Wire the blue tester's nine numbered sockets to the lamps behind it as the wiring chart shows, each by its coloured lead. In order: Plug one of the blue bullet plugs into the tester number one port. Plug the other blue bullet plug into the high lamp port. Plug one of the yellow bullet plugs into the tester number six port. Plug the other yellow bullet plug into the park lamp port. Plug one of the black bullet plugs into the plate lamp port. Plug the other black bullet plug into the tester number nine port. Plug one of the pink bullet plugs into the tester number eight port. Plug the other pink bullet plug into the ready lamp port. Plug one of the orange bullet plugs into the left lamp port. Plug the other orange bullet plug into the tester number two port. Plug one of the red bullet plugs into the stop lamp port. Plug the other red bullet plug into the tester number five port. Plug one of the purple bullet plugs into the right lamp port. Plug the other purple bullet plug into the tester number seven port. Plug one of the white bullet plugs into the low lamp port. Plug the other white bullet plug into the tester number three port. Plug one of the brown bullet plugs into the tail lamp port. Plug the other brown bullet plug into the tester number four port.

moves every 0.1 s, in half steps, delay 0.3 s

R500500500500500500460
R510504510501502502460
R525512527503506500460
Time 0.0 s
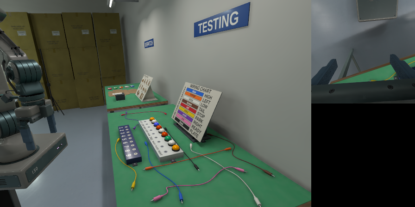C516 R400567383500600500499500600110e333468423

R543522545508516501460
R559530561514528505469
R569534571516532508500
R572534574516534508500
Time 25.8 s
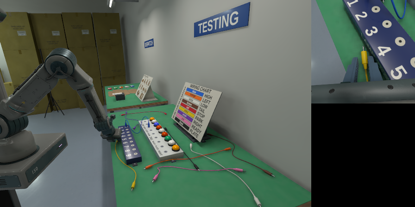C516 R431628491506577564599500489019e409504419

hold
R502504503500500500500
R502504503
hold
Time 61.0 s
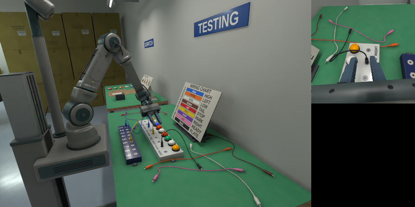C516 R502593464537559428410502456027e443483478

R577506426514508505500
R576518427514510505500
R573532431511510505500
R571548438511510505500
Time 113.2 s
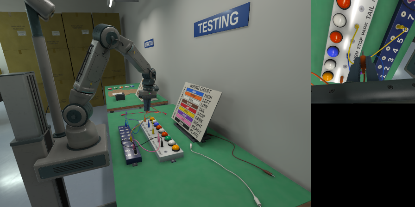C516 R473587510480598499427485433010e444477452

R416526524533494521500
R424542521533494521500
R442560515533494521500
R459570508531494519500
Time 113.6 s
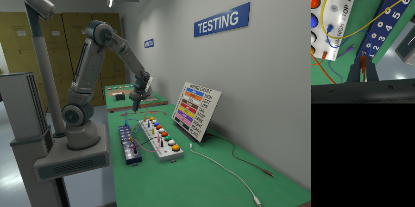C516 R457588514467593518432490427010e443476446

R476570501526496515500
R487562499520498510500
R494548499512498506500
R499536498507498502500
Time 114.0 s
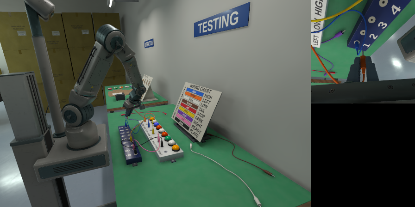C516 R445603517453580537437499423010e463489438

R499520498
hold
R500500500
hold
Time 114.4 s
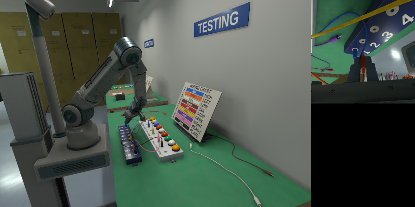C516 R444611517450576542438502422010e473499435

R502496499
R503482500
R506468501499500498500
R516476505
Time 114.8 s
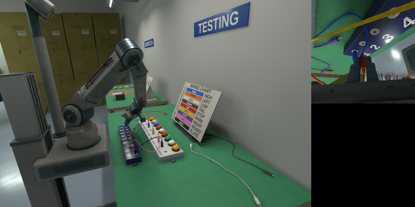C516 R444611517450576542438502422010e473499435

R525496511
R523524511
R511540505
R501538502
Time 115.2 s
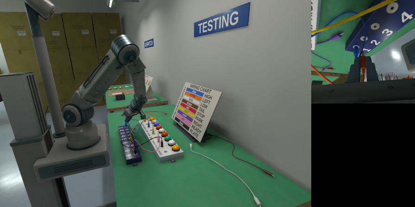C516 R447606517451577541438502422010e470496435

R500528500
R500516500
R499508498
R488502494
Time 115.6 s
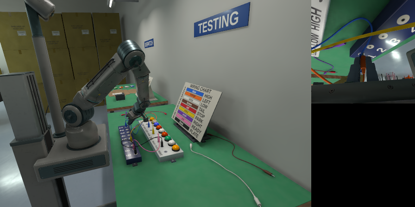C516 R449614519450576541438502422010e476502437

R477500489
R477498489
R485498493
R490500497
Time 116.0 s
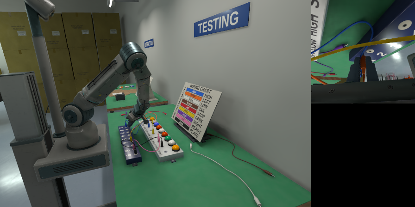C516 R446615517451576541438502422010e476502437

R497500500
hold
hold
R500502500
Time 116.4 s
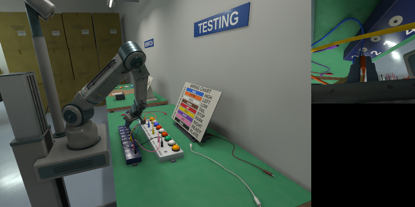C516 R444615516450576541438502422010e476502436

R498504501
R498510501
R499516498
R500524497
R500530500
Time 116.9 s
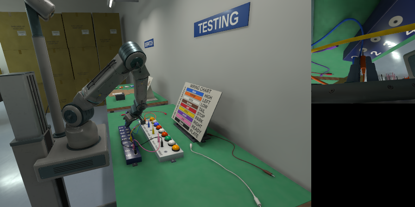C516 R444616517451576541438502422010e476502437

R500532500496502498500
R500534500
R500536500494500495500
R502532499
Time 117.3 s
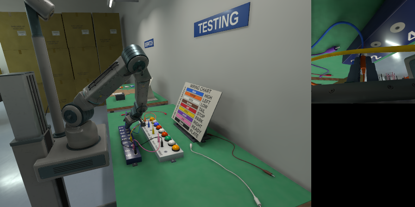C516 R444618516450575542438502422010e479506436

hold
hold
R501502502500500500500
hold
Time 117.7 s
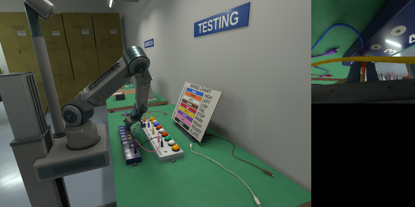C516 R444619516449575542438502422010e480507437

hold
hold
hold
R501500502498500497500
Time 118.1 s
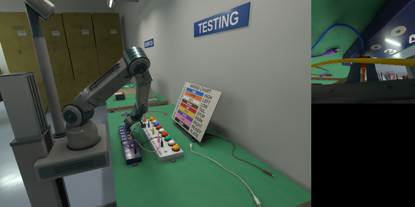C516 R444619516449575542438502422010e480507436

R500498503496500495500
hold
hold
hold
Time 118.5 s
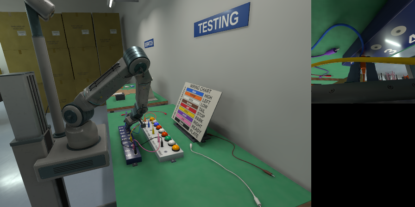C516 R444619516450576541438501422010e479505438

R500498500502502499517
hold
hold
hold
